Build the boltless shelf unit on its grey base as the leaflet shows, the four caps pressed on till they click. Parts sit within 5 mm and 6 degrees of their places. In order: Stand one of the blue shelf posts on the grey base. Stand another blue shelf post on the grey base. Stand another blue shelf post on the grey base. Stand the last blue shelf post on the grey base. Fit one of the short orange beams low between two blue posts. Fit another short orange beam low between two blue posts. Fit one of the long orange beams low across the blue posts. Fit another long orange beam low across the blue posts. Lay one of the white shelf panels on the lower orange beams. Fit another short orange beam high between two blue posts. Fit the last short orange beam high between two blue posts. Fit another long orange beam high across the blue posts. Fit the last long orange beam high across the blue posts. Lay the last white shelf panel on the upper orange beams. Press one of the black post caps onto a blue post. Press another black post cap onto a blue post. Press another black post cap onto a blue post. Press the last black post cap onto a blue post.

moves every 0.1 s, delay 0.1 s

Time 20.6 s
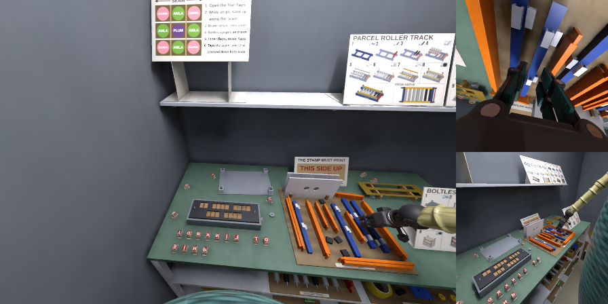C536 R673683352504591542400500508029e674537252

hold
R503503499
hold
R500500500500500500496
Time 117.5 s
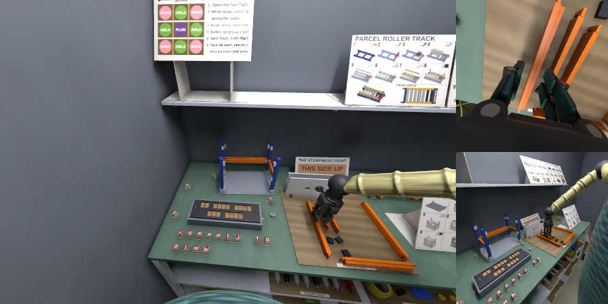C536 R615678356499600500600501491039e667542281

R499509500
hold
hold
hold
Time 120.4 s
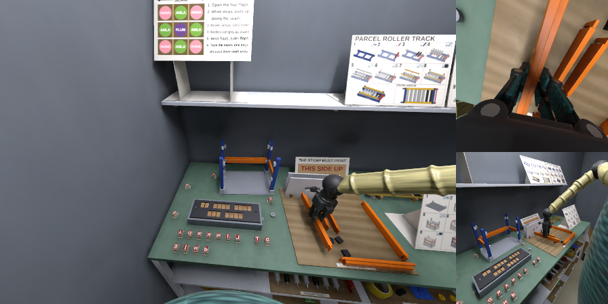C536 R607678360499600500600501506022e663540289

R440483529500469500500
R440482529500469501500
R441483529500469501500
R441483530501469500500
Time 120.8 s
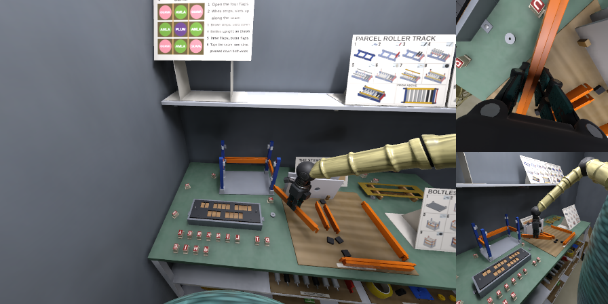C536 R582671372500600499587501550022e648536307

R442483532501469500500
R443482533500469501500
R444482534500469501500
R445482537501469501500
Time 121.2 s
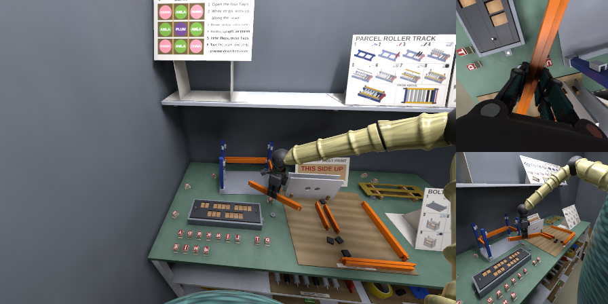C536 R557663386500600499555501584022e632535322

R447483538501470500500
R454486538500474500500
R464490537500479500500
R480497530501487500500
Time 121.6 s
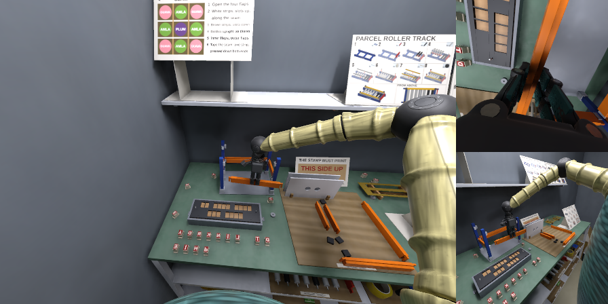C536 R535656402500600499514501599022e615539335

R494502520
R501502510
hold
hold
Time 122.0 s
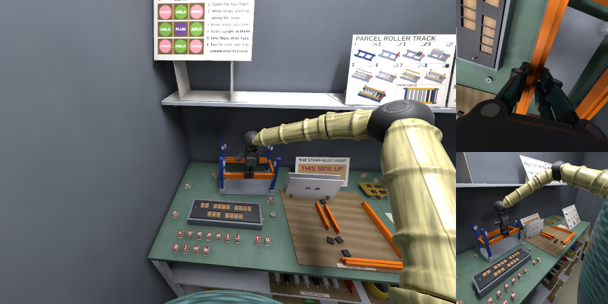C536 R530656411500600499502501600022e609543339

R500499499500500500500
hold
R500499500
hold
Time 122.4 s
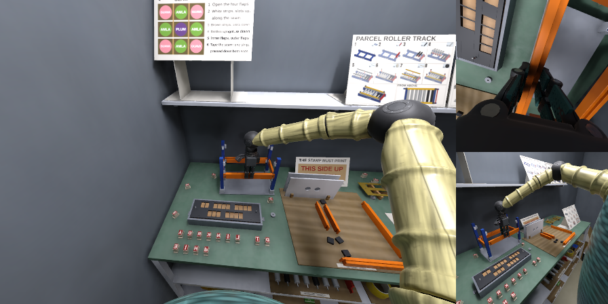C536 R530656411500600500502500600022e609543339

hold
hold
R501500501500501501500
R502501502
R502501503499502500500
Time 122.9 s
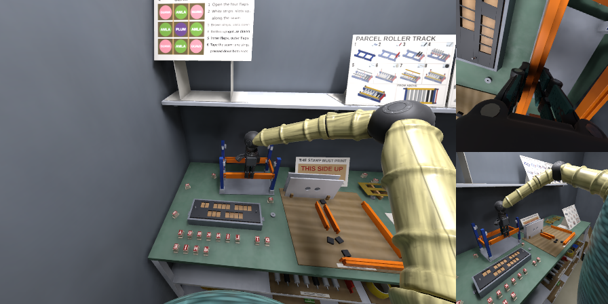C536 R530657412499600500503500600022e609543339

R500501504499503500500
R497501504
R495500503501501500500
R496500503501500500500
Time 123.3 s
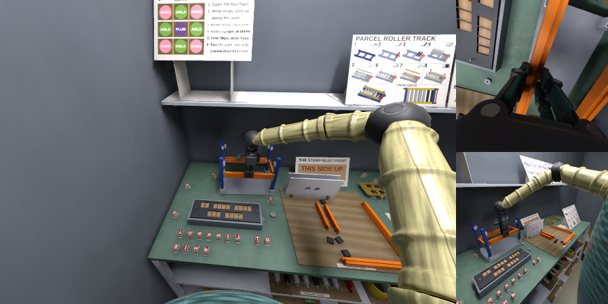C536 R530657413499600499506501600022e609545340

R499500504500499500500
R500500505500498500500
R501500506500497500500
R501500504500497500500
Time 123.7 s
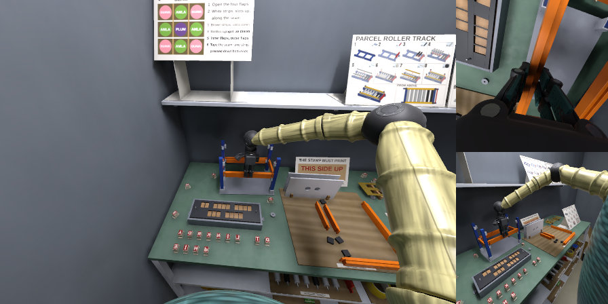C536 R529658415499600499504501600022e607545341

R501502502
R500504500
R500506500
R500505500
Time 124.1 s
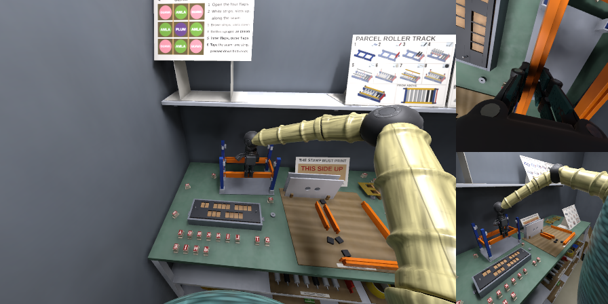C536 R530659416499600499502501600022e607547341

R500505500
R499505499
R499505499
R500505500
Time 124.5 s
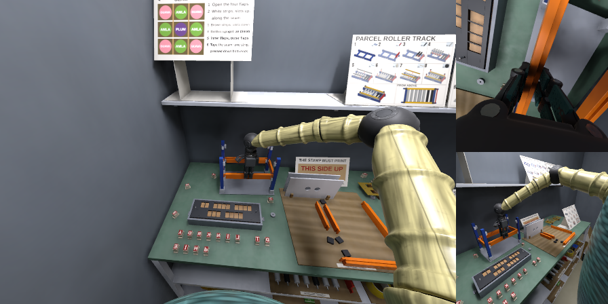C536 R530662416499600499502501600022e607548342

R500505500
R500504500
R500504500
R500504500
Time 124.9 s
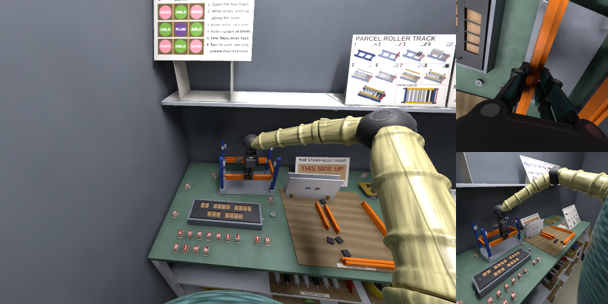C536 R530664416499600499502501600022e606550343

hold
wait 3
R500500500500500500514
R500499500
hold
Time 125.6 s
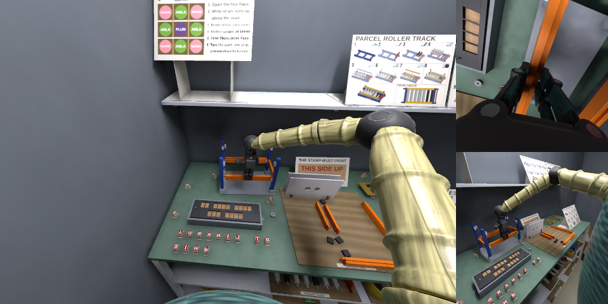C536 R530665416499600499502501600022e606550343

hold
hold
hold
hold
R500488499
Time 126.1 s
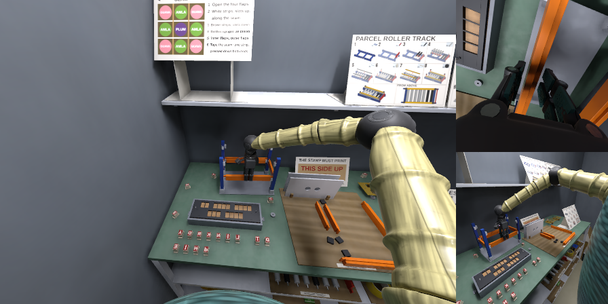C536 R530665416499600499502501600036e606550343

R504477496502503500503
R520476485507511501500
R536485472513519503504
R547493466516523504500
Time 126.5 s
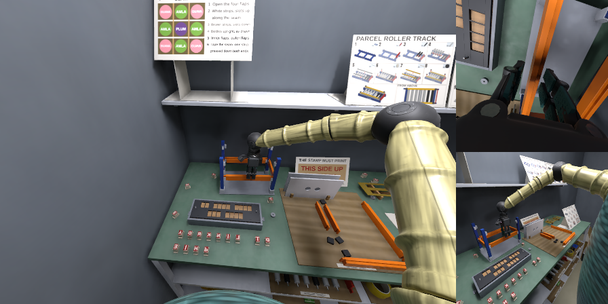C536 R536658412498600506513494599041e612544338

R550499466517525505500
R550504469517525507500e546482458
R549507473516525508500e548499460
R551511476516525508500e554516459
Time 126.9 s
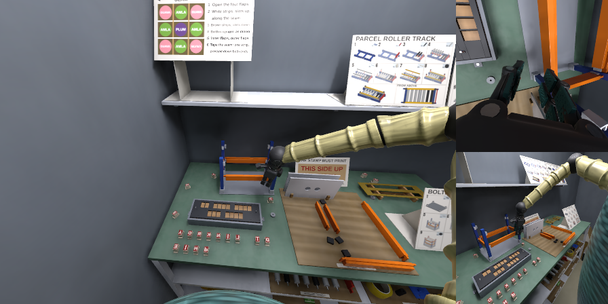C536 R557658399497594533548473583041e632532321

R553513480517524509503e549520460
R553514484517523511500e543518460
R556515487518523513500e544525456
R559517489519523515500e547536451
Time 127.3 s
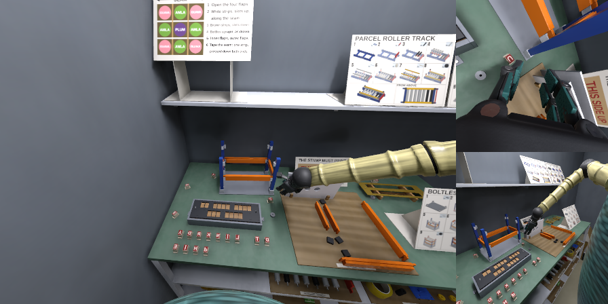C536 R579663390499583555578466553044e652539303

R564518490520523518500e547544444
R567517492521523520500e543549440
R568516493522522521500e536548441
R565513495522521520500e528543447
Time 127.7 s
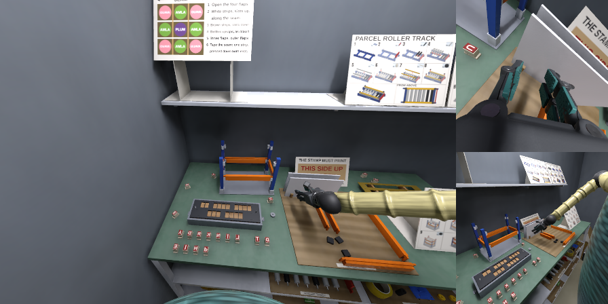C536 R607671387502564577597481514044e671556280

R549514505516515515500e515533471
R531516517510509509500e502523500
R514512520505504504500
R504506513
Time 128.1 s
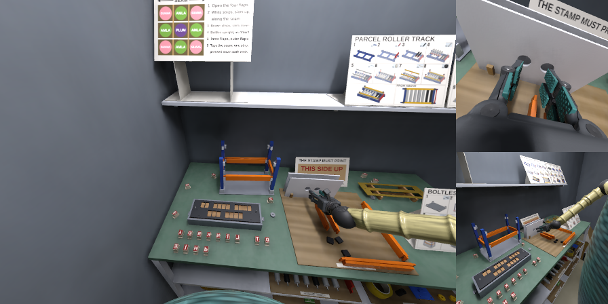C536 R625677390506548587600500493044e678570268

R500500505
hold
hold
hold
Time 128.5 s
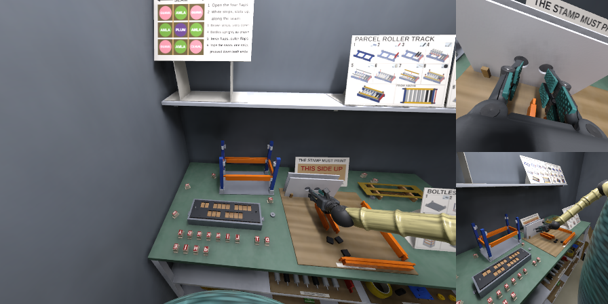C536 R626678392506547588600500493044e678571270

hold
hold
R499498500
hold
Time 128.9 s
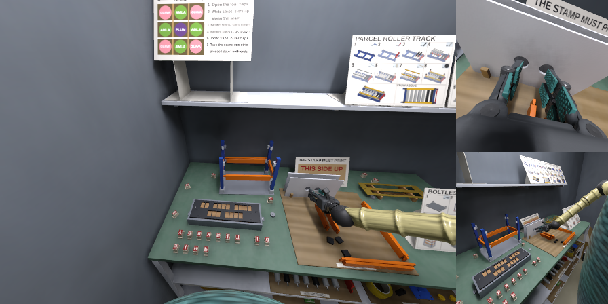C536 R626678392506547588600500493044e678571270

hold
hold
R499504507
R500508514
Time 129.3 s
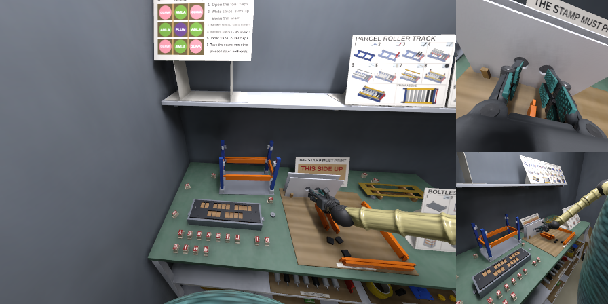C536 R626678392507547588600500492044e678571270

R500509518
R500508516
R500504509
hold
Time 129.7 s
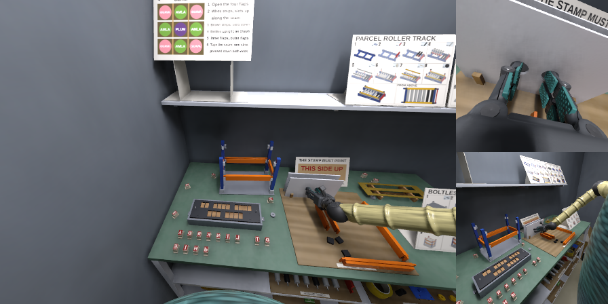C536 R626682399506547588600500493044e675572277

hold
R499499500500500500466
hold
hold
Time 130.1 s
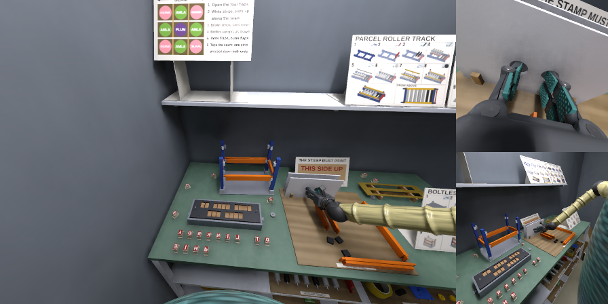C536 R627682400506547588600500493038e675572278

hold
hold
hold
R499488500
R499475500
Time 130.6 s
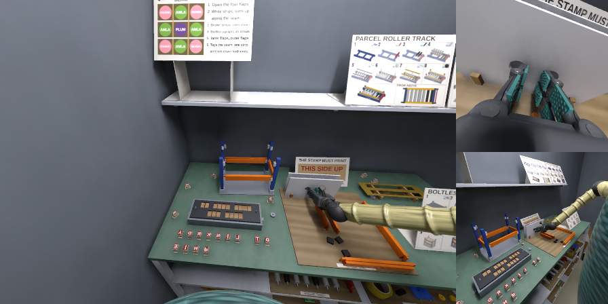C536 R627682400507547588600500492024e675572278

R499458500
R499446499
R498440498501498498500e506477473
R496442497502496497500e506479472
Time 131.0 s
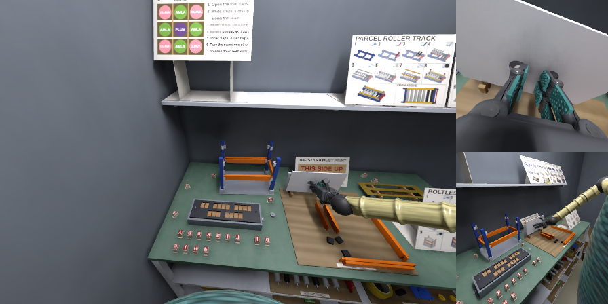C536 R626666399506548588600500493024e677564271

R493447495502492494500e505482472
R490451493503487489500e505484471
R486455490505482486500e506492468
R480461488506478482500e506494470
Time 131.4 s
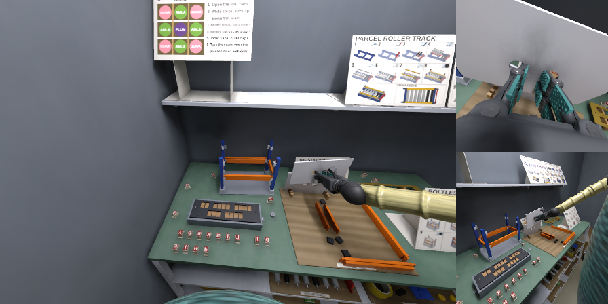C536 R624644397500545589599491505024e679556259

R475468487507475478500
R470471488507473476500
R467472489506474475500
R464470490506475474500
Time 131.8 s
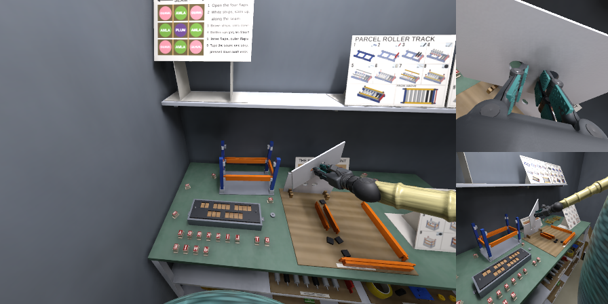C536 R612629391478539589581456540024e679548248

R461468492506475473500e481447510
R459469496505476473500e472438519
R457470500504477472500e464433526
R457473506504478472500e457433532
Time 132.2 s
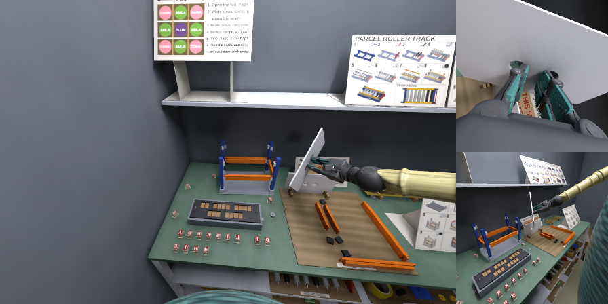C536 R598617389464543583545430556024e673530253

R456475511504479473500e450435535
R457480515503481474500e444441537
R457482518503482474500
R457486521503481474500
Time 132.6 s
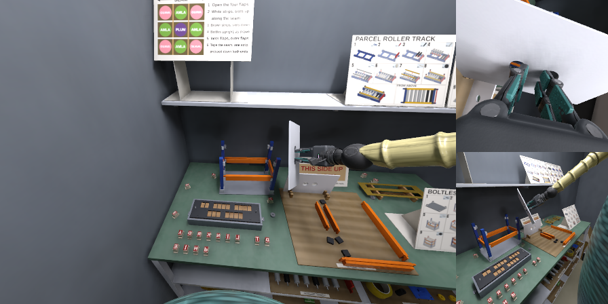C536 R580607393460554573495418558024e652503267

R458491524502481474500
R459495528501481474500
R459499532500480473500
R459504537500480472500
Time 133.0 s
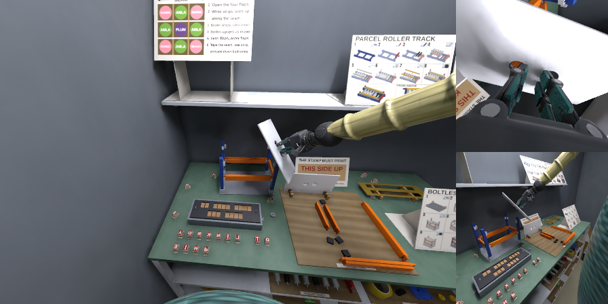C536 R562603403464568564448428547024e623485284

R459509542499480472500
R459514546498480471500
R460518548498480471500
R463521547498482473500
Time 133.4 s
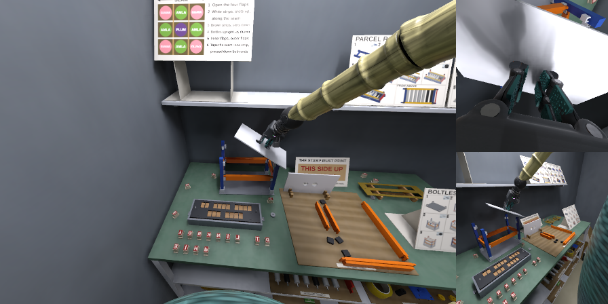C536 R545607421478582552412460526024e590482305

R468524541499484476500
R477524531499488482500
R489521516500494490500
R498514505
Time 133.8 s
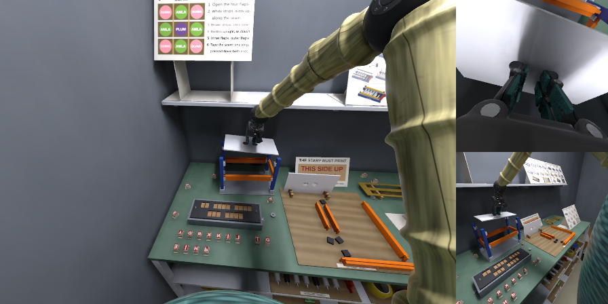C536 R531618438496589546400494503024e564492321

R502505499
hold
R501499499
R500500500
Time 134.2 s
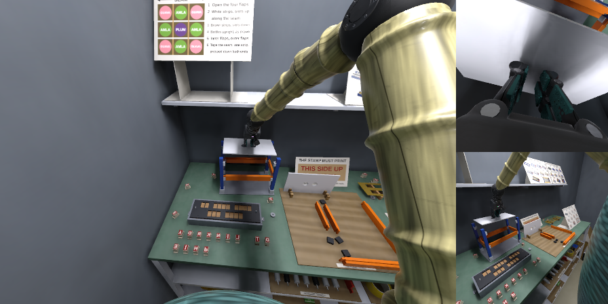C536 R530622440498588547400496502024e559494324

hold
hold
hold
hold
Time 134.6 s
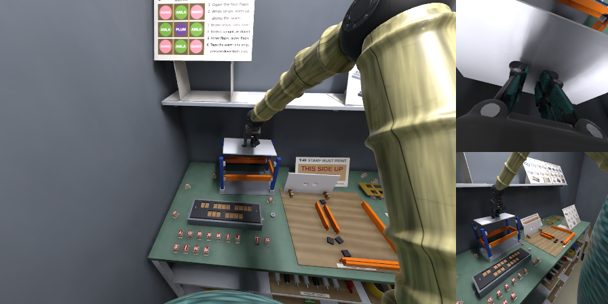C536 R531622439498588547400496502024e560494324

hold
R501500499
hold
hold
hold
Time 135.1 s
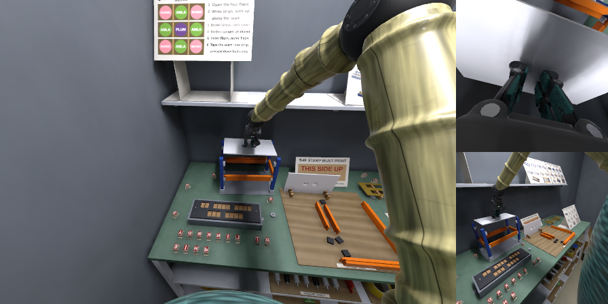C536 R531622439498588547400496502024e560494324

hold
R499501500
R499503499
R499504499500499500500
R499505499
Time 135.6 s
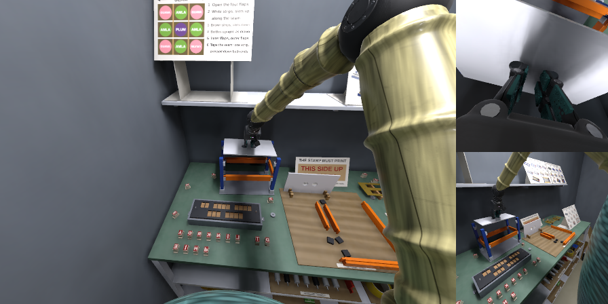C536 R531623439498588547400496502024e559494324

R499505499
R499505499
R500504500
R502503500
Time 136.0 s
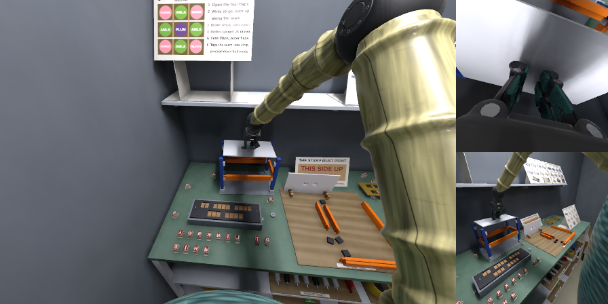C536 R531626439497589546400496501024e559496326

R503503499
R502504499
R500505499
R499505500498500499500
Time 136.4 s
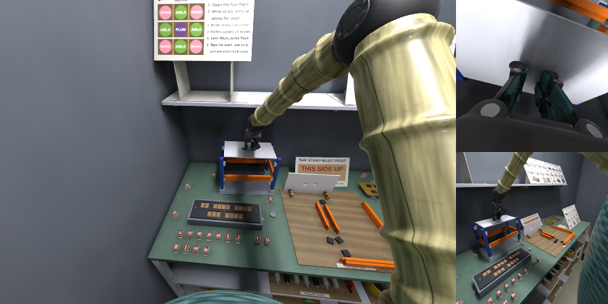C536 R531628439497589546400496501024e559496326

R499505500497500498500
R499505500497500498500
R498505499497500498500
R498504499
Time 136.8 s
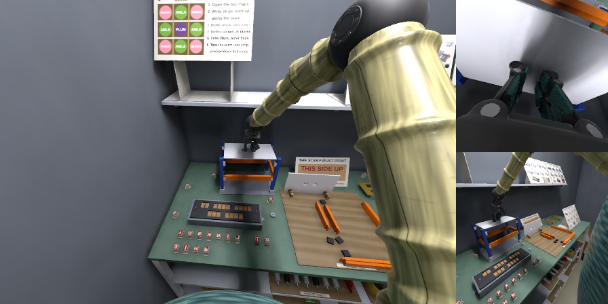C536 R531630439500590543400499501024e558498328

R499504499498500499500
R500504499
R500504501
R500504502
